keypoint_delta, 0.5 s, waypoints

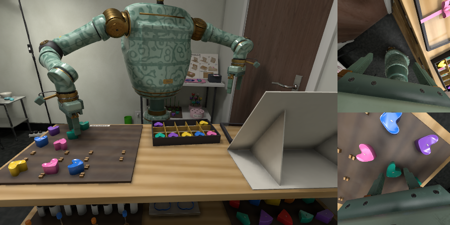R -364 322 615, 1 100 0, -72 0 70, 53. L 350 217 906, -1 100 0, -66 -1 -75, 110. Base. Camera 366, 1 37 93, 100 -2 0

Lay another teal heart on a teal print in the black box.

R500500500490501511512501490 L500500500 B500500500
